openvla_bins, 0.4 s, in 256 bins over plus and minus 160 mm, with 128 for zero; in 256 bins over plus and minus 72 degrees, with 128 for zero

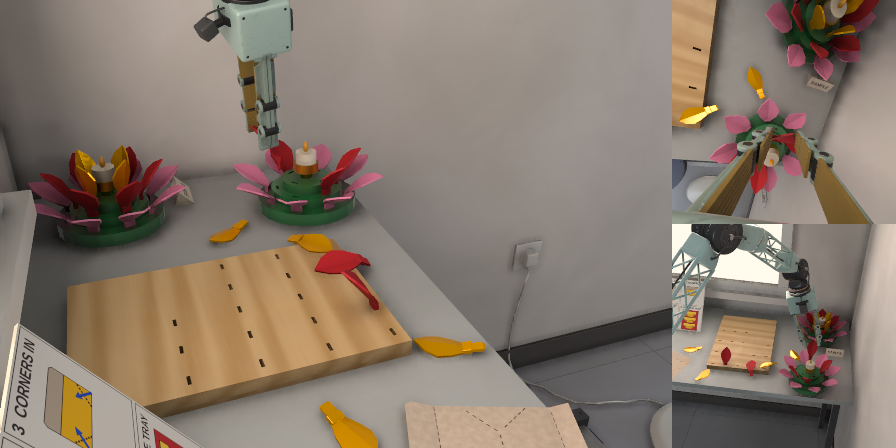R -127 -166 1060, -1 70 71, -45 -64 62, 45. Base. Camera 506, 0 -89 -46

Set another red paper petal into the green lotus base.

125 145 143 128 128 128 65 128 128 128
